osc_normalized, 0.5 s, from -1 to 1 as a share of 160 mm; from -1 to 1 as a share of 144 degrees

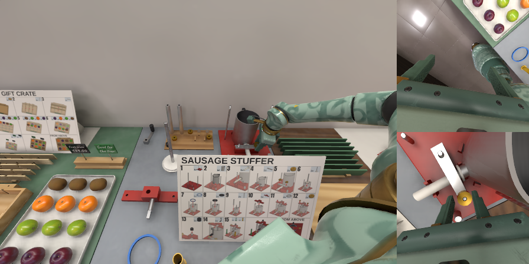R 409 -523 72, 21 -1 -98, 72 -67 16, 36. L 301 442 342, 1 0 -100, 0 -100 0, 110. Base. Camera 117 -41 625, 63 -36 -69, -49 -87 0

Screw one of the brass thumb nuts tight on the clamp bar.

[0.001, -0.003, -0.005, 0.032, -0.002, -0.141, 0.57, 0.000, 0.000, 0.000, 0.000, 0.000, 0.000, -1.00, 0.000, 0.000, 0.000]
